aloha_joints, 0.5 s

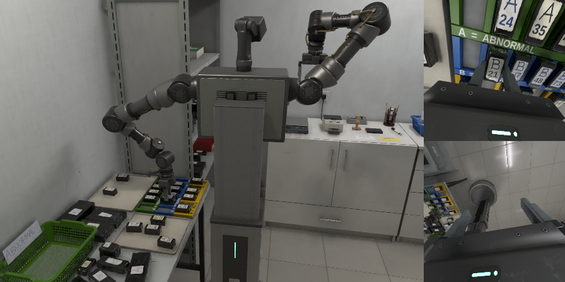R joints -17 137 55 132 -73 50 170, 339 -306 1389, 0 0 -100, 0 -100 0, 110. L joints 11 68 -86 120 -24 -50 15, 135 380 807, 0 0 -100, 100 -4 0, 37. Torso joints 905. Base. Camera -1336 -99 1729, 91 15 -37, 16 -99 -1
[0.191, 1.193, -1.493, 2.101, -0.414, -0.869, 0.256, 0.34, -0.289, 2.383, 0.961, 2.304, -1.277, 0.878, 2.965, 1.00, 0.905, 0.000, 0.000, 0.000]

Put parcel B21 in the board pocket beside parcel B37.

[0.173, 1.158, -1.494, 2.035, -0.372, -0.846, 0.214, 0.48, -0.289, 2.383, 0.961, 2.304, -1.276, 0.878, 2.965, 1.00, 0.905, 0.000, 0.000, 0.000]
